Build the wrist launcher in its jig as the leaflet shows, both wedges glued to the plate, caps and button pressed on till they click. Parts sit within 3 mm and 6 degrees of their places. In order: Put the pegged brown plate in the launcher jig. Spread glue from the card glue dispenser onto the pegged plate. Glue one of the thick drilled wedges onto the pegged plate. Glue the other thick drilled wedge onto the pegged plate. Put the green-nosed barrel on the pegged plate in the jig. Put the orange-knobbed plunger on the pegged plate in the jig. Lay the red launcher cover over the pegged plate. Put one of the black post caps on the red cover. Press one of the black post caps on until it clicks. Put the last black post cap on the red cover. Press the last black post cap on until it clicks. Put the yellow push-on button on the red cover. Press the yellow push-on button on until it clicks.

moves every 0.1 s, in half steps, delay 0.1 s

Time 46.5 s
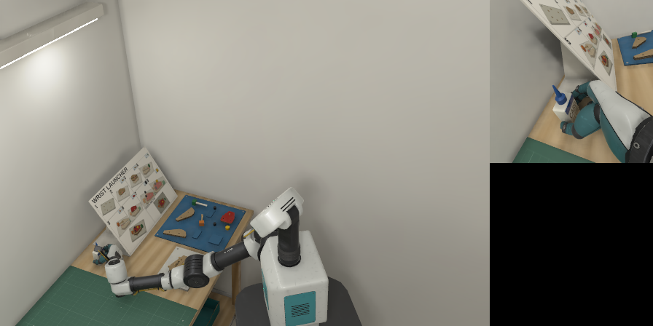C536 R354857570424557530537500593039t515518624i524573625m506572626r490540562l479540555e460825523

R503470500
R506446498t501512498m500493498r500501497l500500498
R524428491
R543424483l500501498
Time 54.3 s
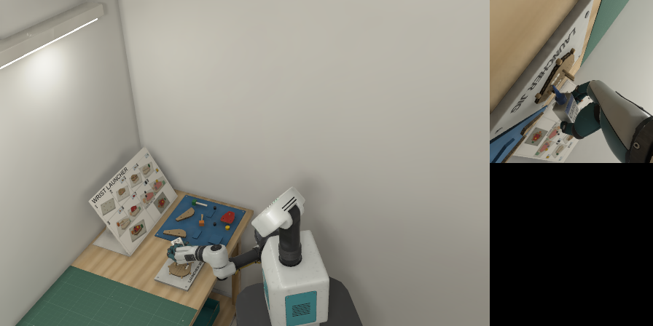C536 R436847574458524587414520453039t516518624i524572625m506572626r490543556l478542551e548835573

R500482500
hold
hold
hold
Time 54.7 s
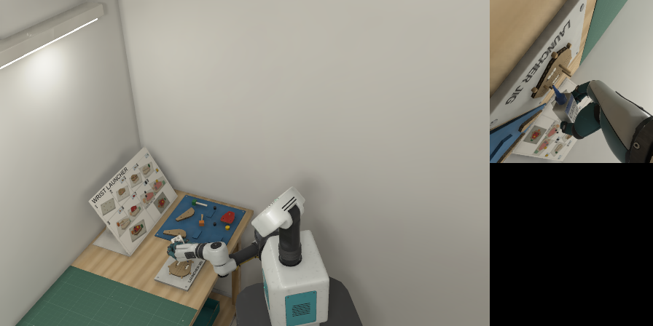C536 R436844574458524587414520453039t516518624i524572625m506572626r490543556l478542551e546831578

R495484494496506501500
R487470493487516503500
R472472491473528504500
R460482489461540506500
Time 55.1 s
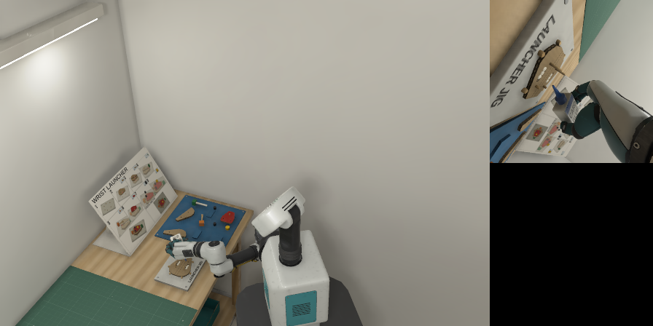C536 R435841574464529589410516458039t516518624i524572625m506572626r490543556l478542551e544835574

R453490487454546507500
R452492485451548506500
R453490487451548506500
R454490488449548508500
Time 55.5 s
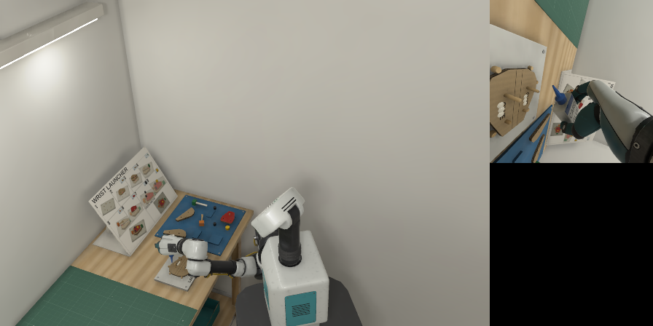C536 R425841572493559580400500491039t516518624i524572625m506572626r490543556l478542551e517852549

R457490491449548508500t499512498
R457490494449550508500
R457490494451550509500
R457490494453548512500
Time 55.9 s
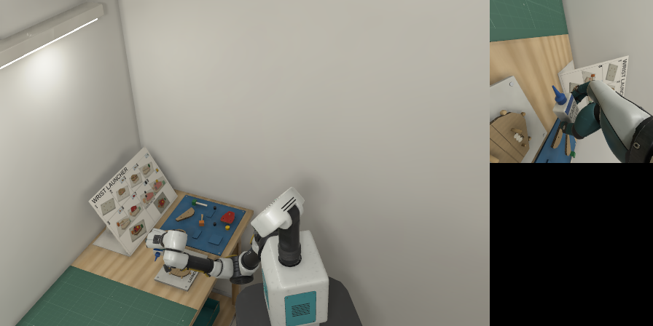C536 R417841570510581557402497522039t515518624i524572625m506572626r490543556l478542551e500850546

R459492494454548517500
R459492494456548523500
R461494493459548528500
R461494493462550533500
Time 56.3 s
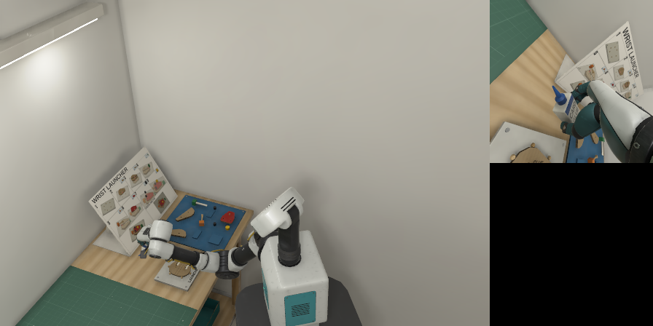C536 R408841568512596524416497554039t515518624i524572625m506572626r490543556l478542551e487843546

R462494492469550538500
R463494489474550541500
R466496487480550545500
R467496488484550547500
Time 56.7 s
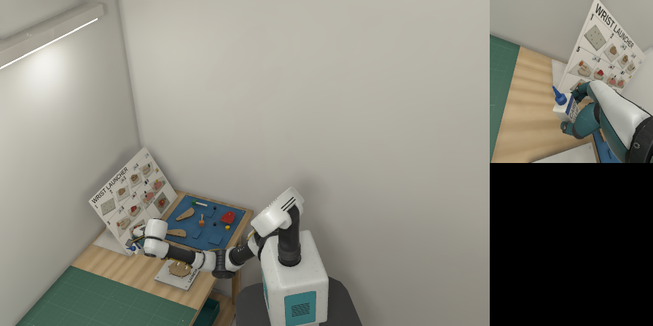C536 R399841566490599503442492581039t515518624i524572625m506572626r490543556l478542551e484842546

R469500487488548549500
R469500487489548550500t501512498
R467500485491548549500
R467500485491550549500
